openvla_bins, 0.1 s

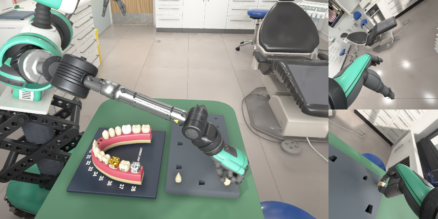R 178 193 677, 0 84 54, 100 5 -8, 2, tips 15 34 124, 16 59 126, 6 44 68, -10 40 60, -21 40 55. L -291 -550 1397, 1 84 55, -97 13 -18, 96, tips 15 12 123, 21 -106 124, 4 -106 125, -13 -107 122, -28 -104 102. Base. Camera 584, -1 -84 -55

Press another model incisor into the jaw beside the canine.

127 119 123 128 128 128 1 128 128 128 128 128 128 128 128 126 128 129 127 128 129 126 128 128 128 128 128 128 255 128 128 128 128 128 128 128 128 128 128 128 128 128 128 128 128 128 128
